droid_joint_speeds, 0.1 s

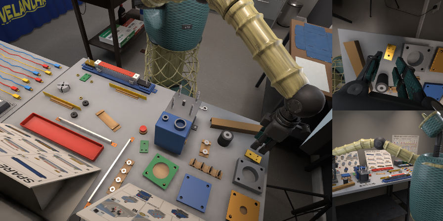R joints 119 -16 10 46 -2 -72 -26, 962 79 94, -1 0 -100, 71 -70 -1, 38. Torso joints 550. Base. Camera 1212 -364 668, -60 18 -78, 19 98 8

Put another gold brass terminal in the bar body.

[-0.17, -0.03, -0.03, -0.11, -0.02, 0.05, 0.02, 0.66, 0.000, 0.000, 0.000, 0.00]
